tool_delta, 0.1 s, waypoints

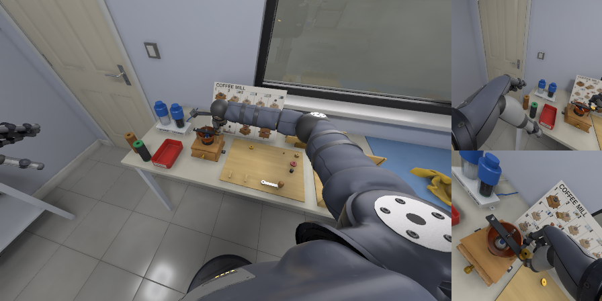R -44 513 581, -1 100 0, -7 0 100, 5, tips 4 33 124, 25 61 125, 7 45 70, -10 42 61, -22 41 56. L -470 271 251, 53 65 54, 50 28 -82, 96, tips 15 12 123, 21 -106 124, 4 -106 125, -13 -107 122, -28 -104 102. Base. Head -24 49. Camera 672, 0 75 66, 100 0 0

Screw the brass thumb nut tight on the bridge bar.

R500500500500499499495t512507498i494493498r500500500l500500499 L500500500 B500500500 E504500
